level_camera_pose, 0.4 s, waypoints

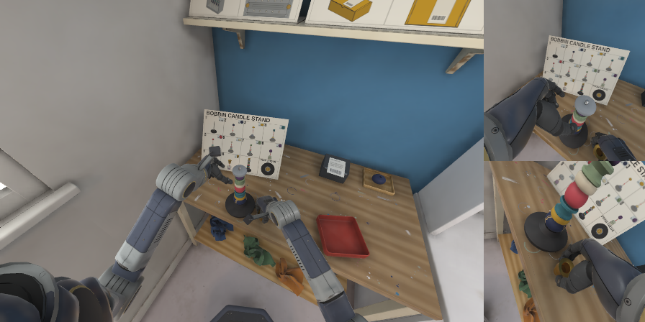R 84 676 365, 0 100 0, -22 0 97, 29, tips 14 25 124, 24 69 126, 6 69 125, -10 43 56, -22 42 51. L -58 466 415, 59 77 25, 39 0 -92, 43, tips 15 -7 125, 15 -87 126, 6 -43 75, -10 -40 66, -21 -39 60. Base. Camera 706, 0 70 71, 100 0 0
R521669341500600500478500597029t500500500i500500500m500500500r500500500l500500500 L486617354559577525539500408043t500500500i500500500m500500500r500500500l500500500 B500500500

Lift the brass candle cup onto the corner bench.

R521670341500600500478500597013t500511498i499494498m500495499l501500500
